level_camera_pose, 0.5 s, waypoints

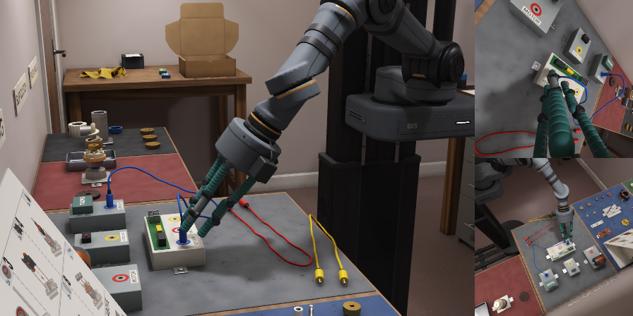R -80 414 985, -58 82 0, -82 -58 -5, 31. Base. Camera 487, 0 29 96, 100 1 0
R480604496442582500418442495031 B500500500

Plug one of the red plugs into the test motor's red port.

R487592505458590511417467456036
